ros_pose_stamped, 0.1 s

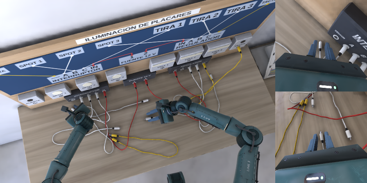R 521 -61 36, 4 70 -71, 100 -5 1, 24. L 663 303 37, 54 33 -78, 52 -85 0, 26. Base. Camera 334 63 1269, 26 -8 -96, -27 -96 0
right_pose: {position: {x: 0.5213, y: -0.0610, z: 0.0364}, orientation: {x: -0.669, y: -0.637, z: -0.280, w: 0.259}}
right_gripper: {position: 0.0238}
left_pose: {position: {x: 0.6627, y: 0.3032, z: 0.0370}, orientation: {x: -0.907, y: -0.255, z: -0.323, w: 0.090}}
left_gripper: {position: 0.0264}
base: {forward: 0.0000, left: 0.0000, turn_left: 0.000}

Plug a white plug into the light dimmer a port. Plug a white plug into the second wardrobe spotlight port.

right_pose: {position: {x: 0.5197, y: -0.0615, z: 0.0223}, orientation: {x: -0.669, y: -0.637, z: -0.280, w: 0.259}}
left_pose: {position: {x: 0.6630, y: 0.3021, z: 0.0237}, orientation: {x: -0.910, y: -0.256, z: -0.312, w: 0.089}}
